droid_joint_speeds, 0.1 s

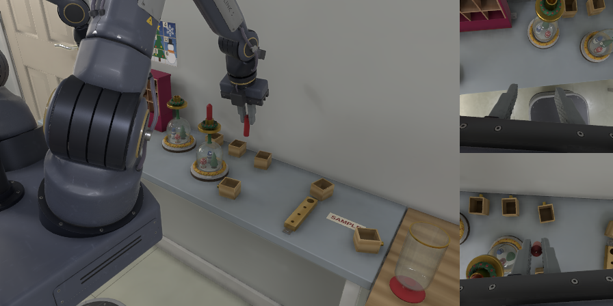R joints -37 47 -40 102 21 22 -19, 538 -137 173, 33 5 -94, 15 -99 0, 14. L joints -40 12 -33 135 -35 21 26, 373 176 225, 34 -6 -94, -18 -98 0, 55. Torso joints 507. Base. Camera -190 -594 556, 71 50 -50, 59 -81 3

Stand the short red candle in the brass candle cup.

[-0.46, 0.15, -0.05, -0.30, -0.10, 0.35, 0.30, 0.91, -0.01, -0.01, -0.02, 0.03, -0.04, -0.02, 0.03, 0.50, 0.000, 0.000, 0.000, 0.00]
